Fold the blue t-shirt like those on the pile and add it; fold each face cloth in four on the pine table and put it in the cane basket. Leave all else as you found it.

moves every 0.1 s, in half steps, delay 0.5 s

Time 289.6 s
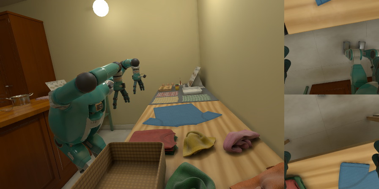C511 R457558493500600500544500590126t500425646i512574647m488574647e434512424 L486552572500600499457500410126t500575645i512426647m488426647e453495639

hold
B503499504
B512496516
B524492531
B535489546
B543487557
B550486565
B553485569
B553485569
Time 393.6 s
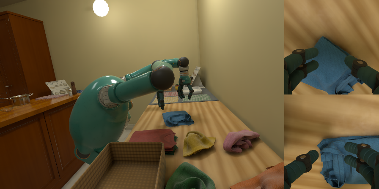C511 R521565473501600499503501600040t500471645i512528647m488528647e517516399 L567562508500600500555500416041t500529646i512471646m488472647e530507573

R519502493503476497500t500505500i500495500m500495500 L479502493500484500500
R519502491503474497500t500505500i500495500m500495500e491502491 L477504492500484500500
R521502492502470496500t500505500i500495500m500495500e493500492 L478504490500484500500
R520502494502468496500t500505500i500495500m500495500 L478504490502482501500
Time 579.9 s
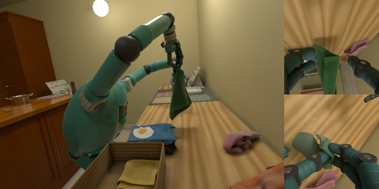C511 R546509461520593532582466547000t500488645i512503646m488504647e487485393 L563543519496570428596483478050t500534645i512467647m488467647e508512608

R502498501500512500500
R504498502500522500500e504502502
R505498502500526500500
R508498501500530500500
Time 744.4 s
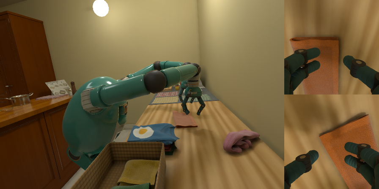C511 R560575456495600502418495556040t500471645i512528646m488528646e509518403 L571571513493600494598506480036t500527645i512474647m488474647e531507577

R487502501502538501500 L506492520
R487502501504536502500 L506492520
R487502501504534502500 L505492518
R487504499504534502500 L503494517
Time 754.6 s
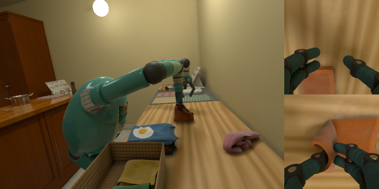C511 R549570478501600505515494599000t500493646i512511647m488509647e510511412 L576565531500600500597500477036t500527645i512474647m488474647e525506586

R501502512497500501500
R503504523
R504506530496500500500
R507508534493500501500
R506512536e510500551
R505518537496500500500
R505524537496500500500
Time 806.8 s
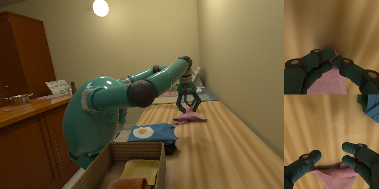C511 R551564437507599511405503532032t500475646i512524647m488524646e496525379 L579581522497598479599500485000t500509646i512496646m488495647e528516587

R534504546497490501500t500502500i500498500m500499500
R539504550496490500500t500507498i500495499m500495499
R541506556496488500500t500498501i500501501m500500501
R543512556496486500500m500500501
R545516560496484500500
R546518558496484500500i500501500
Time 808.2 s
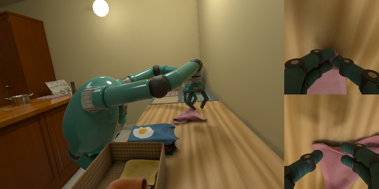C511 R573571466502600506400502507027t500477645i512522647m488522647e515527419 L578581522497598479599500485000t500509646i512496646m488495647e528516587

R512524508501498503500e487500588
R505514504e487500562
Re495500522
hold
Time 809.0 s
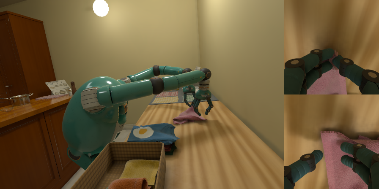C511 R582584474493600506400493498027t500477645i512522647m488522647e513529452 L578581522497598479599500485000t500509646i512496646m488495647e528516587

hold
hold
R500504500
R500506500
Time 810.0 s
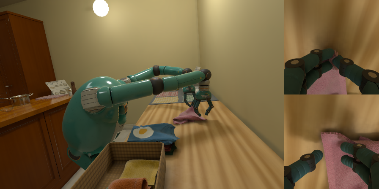C511 R582585474493600506400493499027t500477645i512522647m488522647e514530451 L578581522497598479599500485000t500509646i512496646m488495647e528516587

hold
hold
Rt500504500i500496500m500496500
Ri500495500m500495500
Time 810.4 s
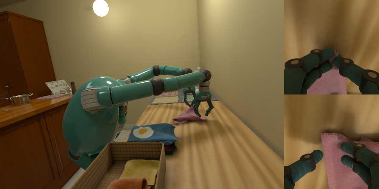C511 R582586474493600506400494499027t500477645i512522647m488522647e514531450 L578581522497598479599500485000t500509646i512496646m488495647e528516587

Rt500505500m500495500
Rt500505500i500495500m500495500
Rt500505500i500495500m500495500
Rt500505500i500495500m500495500
Rt500505500i500495500m500495500
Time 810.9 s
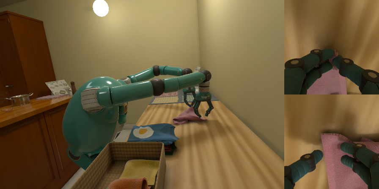C511 R582587474494600506400494499024t500479645i512520647m488521647e514531449 L578581522497598479599500485000t500509646i512496646m488495647e528516587

Rt500505500i500495500m500495500
Rt500505500i500495500m500494500
Rt500505500i500495500m500494500
R500502500t500505500i500495500m500494500
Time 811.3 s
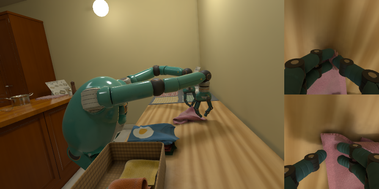C511 R582587474493600506400494499012t500485645i512515647m488515647e514531449 L578581522497598479599500485000t500509646i512496646m488495647e528516587

R500504500t500502499i500498499m500498499
R500506500t500507497i500494497m500494497
R500506500t500512494i500490496m500490495
R500506500t500515493i500488495m500488495
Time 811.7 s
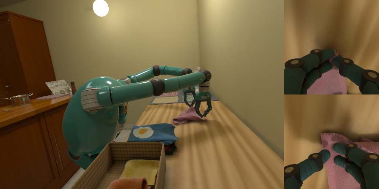C511 R582587474493600506400494499001t500491645i512509647m488509647e514531449 L578581522497598479599500485000t500509646i512496646m488495647e528516587

R500506500t500508497i500494498m500493498
R499506502t500501500i500499500m500499500
R499504502t500501500
R500504500t500501500i500499500
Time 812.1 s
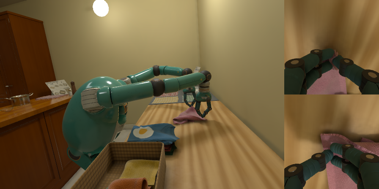C511 R582588474493600506400494499000t500495644i512505645m488504646e514532449 L578581522497598479599500485000t500509646i512496646m488495647e528516587

hold
Rt500501499
Rt500501499
hold
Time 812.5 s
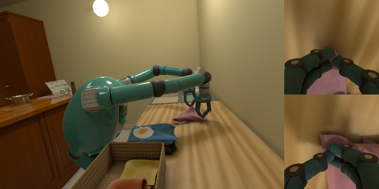C511 R582589474494600506400494499000t500496645i512504646m488504646e514533448 L578581522497598479599500485000t500509646i512496646m488495647e528516587

Rt500502499
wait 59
R501498498t500496500i500504500m500504500
Rt500488501i500512501m500512501
R501498498t500483501i500517501m500517501
R501498498t500485500i500514500m500515500
R501498498501500498500
R501498498
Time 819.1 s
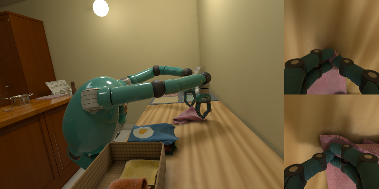C511 R582589474494600506400494499000t500495645i512504646m488504646e514533447 L578581522497598479599500485000t500509646i512496646m488495647e528516587

R500498496t500499500i500502500
hold
R501498498
R501498498501500498500
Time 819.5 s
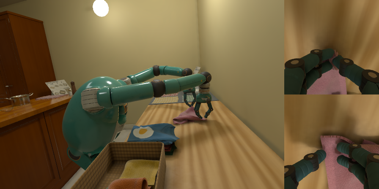C511 R582589474494600506400494499025t500478645i512520647m488520646e515533446 L578581522497598479599500485000t500509646i512496646m488495647e528516587

hold
hold
hold
R501504503
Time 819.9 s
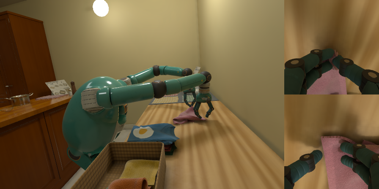C511 R582588473494600506400494499028t500477645i512522647m488522646e515533444 L578581522497598479599500485000t500509646i512496646m488495647e528516587

R502508501
R500510500
R500510500499500502500
R500508500
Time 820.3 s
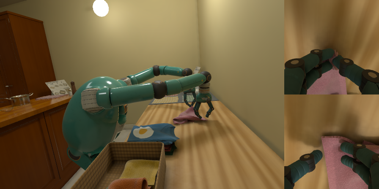C511 R582588473495600507400495499028t500477645i512522647m488522646e515534442 L578581522497598479599500485000t500509646i512496646m488495647e528516587

R499502502
hold
hold
R500502500
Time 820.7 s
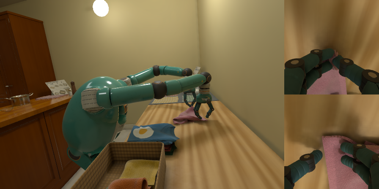C511 R582590473495600507400495499028t500477645i512522647m488522646e515534444 L578581522497598479599500485000t500509646i512496646m488495647e528516587

R500504500
R500506500
R500506500
R499506502
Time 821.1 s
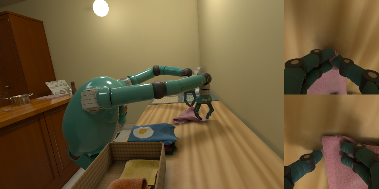C511 R582590473494600507400495499028t500477645i512522647m488522646e515534444 L578581522497598479599500485000t500509646i512496646m488495647e528516587

R499506502
R500506500
R500506500
hold
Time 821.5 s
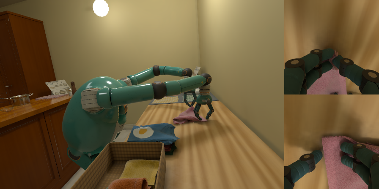C511 R582591473494600507400495499028t500477645i512522647m488522646e515535444 L578581522497598479599500485000t500509646i512496646m488495647e528516587

hold
Rt500504500i500496500m500496500
hold
Rt500504500m500496500
Rt500504500i500496500m500496500
Rt500504500m500496500
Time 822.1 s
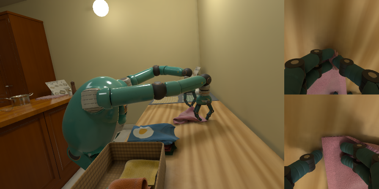C511 R582592473495600506400495499027t500477645i512521646m488522646e515535444 L578581522497598479599500485000t500509646i512496646m488495647e528516587

Rt500504500i500496500m500496500
Rt500504500m500496500
R503508499t500504500i500497500m500496500
Rt500504500i500497501m500495500
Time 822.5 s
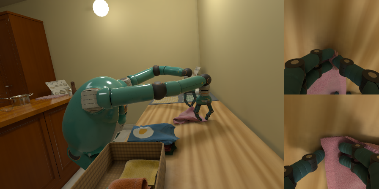C511 R582592474494600506400495499019t500482645i512518646m488517646e515535444 L578581522497598479599500485000t500509646i512496646m488495647e528516587

Rt500504500i500497501m500495500
R500506500t500504500i500497501m500495500
Rt500504500i500496500m500495500
R503506499t500504500i500496500m500495500
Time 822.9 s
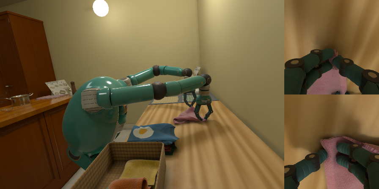C511 R582592473494600506400494499012t500486645i512516646m488514646e515535445 L578581522497598479599500485000t500509646i512496646m488495647e528516587

Rt500504500i500496500m500495500
Rt500505500i500496500m500494499
Rt500506499i500496500m500493499
R503508499t500502499i500495500m500497499
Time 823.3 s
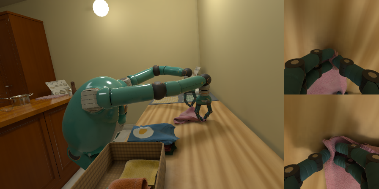C511 R582592474494600506400494499003t500490645i512513646m488509647e515535444 L578581522497598479599500485000t500509646i512496646m488495647e528516587

hold
Rt500504498i500499499m500495498
R503506499t500510496i500495498m500491497
Rt500516493i500491496m500487494
Rt500519491i500488495m500484493
hold
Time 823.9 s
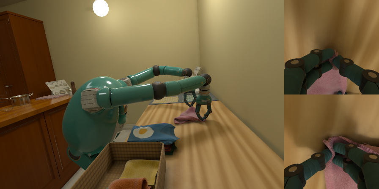C511 R582592473494600507400494499000t500492646i512509646m488508648e515535444 L578581522497598479599500485000t500509646i512496646m488495647e528516587

R500506500
R500508500t500517491
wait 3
R501506498
hold
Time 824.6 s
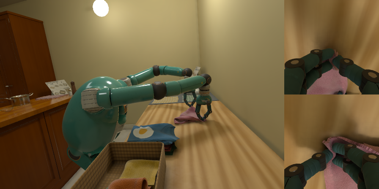C511 R582592473495600507400495499000t500494646i512509646m488508648e515535444 L578581522497598479599500485000t500509646i512496646m488495647e528516587

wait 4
R500508500
hold
hold
hold
R499490497499502497500 L501492498501500498500
R494474495498502495500 L501480498502500496500
R488460492499504493500 L501470498502500496500
R486450492500506491500 L502466496502500495500
R487442490498506490500 L502462495501500492500
R486438487496506489500 L501456492502502490500
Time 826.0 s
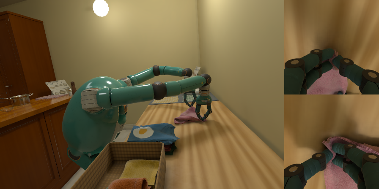C511 R582591473495600506400495499000t500494646i512509646m488507648e515535442 L578581522498598479599499485000t500509646i512496646m488495647e528516587

R485434485497508488500 L500450485505502489500
R485430480497508488500 L499446478506502487500
R484428477497508488500 L498442475504502486500
R484428477497508488500e491462465 L499440473504502486500
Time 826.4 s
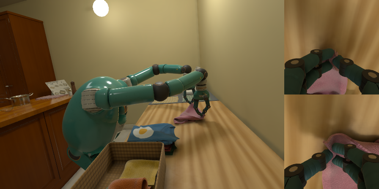C511 R579580471502600505400502503000t500494646i512508646m488507648e516533429 L579573521502598480599495485000t500509646i512496646m488495647e527513587

R485428476495508487500e489456466 L500438471504502486500
R483428475495508487500e488462468 L501438470505500485500e500470476
R483430475497508488500e486462472 L500440471507500485500e498466475
R486428476498508486500e482448472 L500436471505502485500e498466475
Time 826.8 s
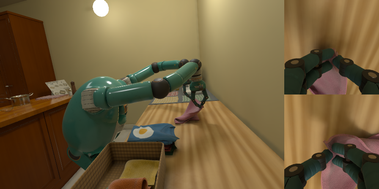C511 R576563467514599501401514510000t500494646i512508646m488507648e515527419 L579560516512598484597485483000t500509646i512496646m488495647e527508585

R485438476497508488500e481454474 L501442474504502486500e497472477
R486440476496508489500e478452477 L503444475503502488500
R487446479498506490500e480452482 L503450475505502489500
R489450480498506490500 L500452476503500488500
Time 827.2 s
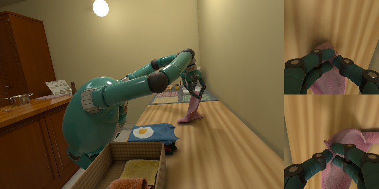C511 R573547461525597497404525515000t500494646i512508646m488507648e512518412 L579546509523596488595475482000t500509646i512496646m488495647e527501580

R491458481497506492500 L501458478502500490500
R491466485498504495500e485476489 L501466483503500493500
R495480491499502497500e488480492 L500480489
L501494498501500498500
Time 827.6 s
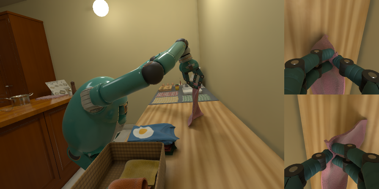C511 R570536456532595494407532519000t500494646i512508646m488507648e507507407 L580535505531595490592468480000t500509646i512496646m488495647e526495575

hold
hold
hold
hold
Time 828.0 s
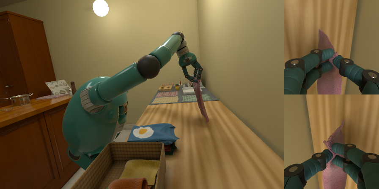C511 R568528453536593492410537521000t500494646i512508646m488507648e504502405 L580527501536593492590463479000t500509646i512496646m488495647e526492570

hold
L500500500
hold
hold
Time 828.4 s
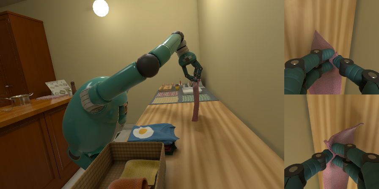C511 R569528453536593491410537521000t500494646i512508646m488507648e504502405 L580527501536593492590463479000t500509646i512496646m488495647e526492571

hold
hold
hold
R500500500501500498500
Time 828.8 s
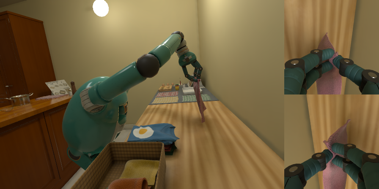C511 R569528453536593491410537521000t500494646i512508646m488507648e504502405 L580527501536593492590463479000t500509646i512496646m488495647e526492571

hold
hold
hold
hold
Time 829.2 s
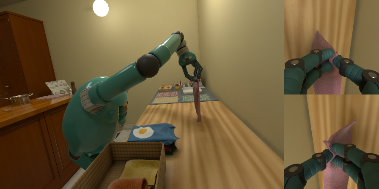C511 R569528453536593491410537521000t500494646i512508646m488507648e504502405 L580527501536593492590463479000t500509646i512496646m488495647e526492571

hold
hold
hold
hold
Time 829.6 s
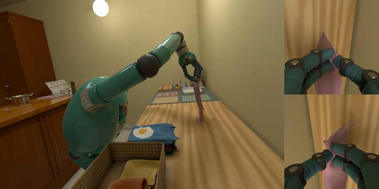C511 R569528453537593492410538521000t500494646i512508646m488507648e504502404 L580527501536593492590463479000t500509646i512496646m488495647e526492571

hold
hold
hold
hold
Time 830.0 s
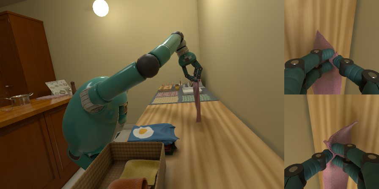C511 R569528453537593492410537521000t500494646i512508646m488507648e504503404 L580527501536593492590463479000t500509646i512496646m488495647e526492571

hold
hold
hold
hold
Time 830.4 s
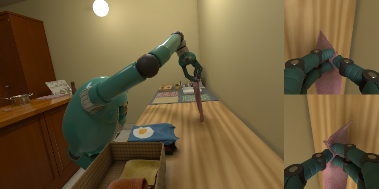C511 R569528453537593492410537521000t500494646i512508646m488507648e504502404 L580527501536593492590463479000t500509646i512496646m488495647e526492571

hold
hold
hold
hold
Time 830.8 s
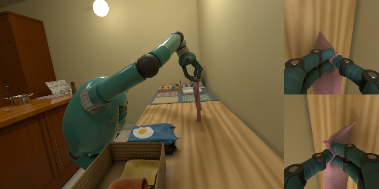C511 R569528453537593492410537521000t500494646i512508646m488507648e504502404 L580527501536593492590463479000t500509646i512496646m488495647e526492571

hold
hold
hold
hold
